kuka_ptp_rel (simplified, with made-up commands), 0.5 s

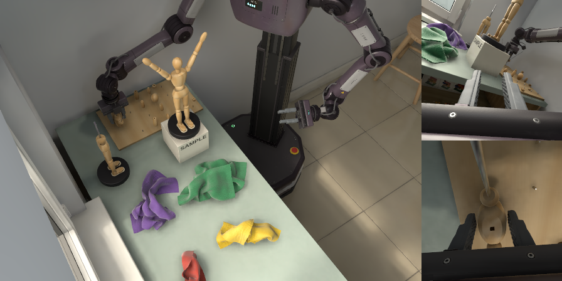R joints 18 18 26 54 -32 -76 -60, 480 -472 796, 0 0 -100, -87 49 0, 45. L joints -21 38 -65 65 56 66 -108, 192 150 841, 64 -76 12, -72 -54 43, 30. Torso joints 864. Base. Camera 1276 420 2207, -51 -28 -82, -47 88 -2

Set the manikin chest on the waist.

R: PTP_REL {A1 0.02, A2 0.03, A3 -0.22, A4 0.00, A5 0.18, A6 -0.09, A7 0.14}
R: GRIP(24.8)
